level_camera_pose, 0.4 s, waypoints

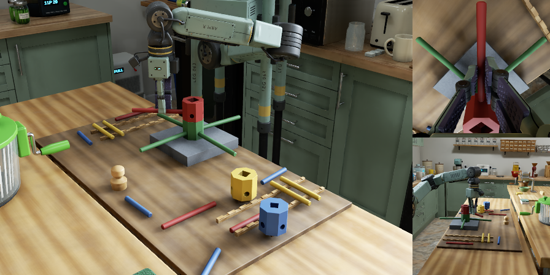R -124 490 1244, -1 100 0, 11 0 99, 11. Base. Camera 621, 0 43 90, 100 1 0
R469623561499600500511500599011 B500500500

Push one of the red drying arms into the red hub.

R471623561499600500511500599007
